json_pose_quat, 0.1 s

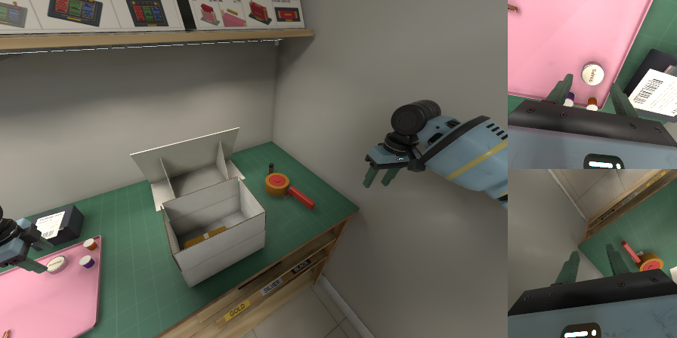R 529 -399 244, 3 0 -100, -8 100 0, 50. L 444 611 69, 4 -8 -100, 89 46 0, 69. Base. Camera 134 -5 627, 78 -4 -62, -6 -100 0
{"right": {"position": [0.529, -0.399, 0.244], "rotation": [0.016, -0.039, 0.999, -0.002], "gripper": 0.050}, "left": {"position": [0.444, 0.611, 0.069], "rotation": [0.040, 0.520, 0.853, -0.023], "gripper": 0.069}, "base": [0.000, 0.000, 0.000]}

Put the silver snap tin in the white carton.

{"right": {"position": [0.530, -0.399, 0.245]}, "left": {"position": [0.445, 0.612, 0.038], "rotation": [0.043, 0.516, 0.855, -0.021]}}
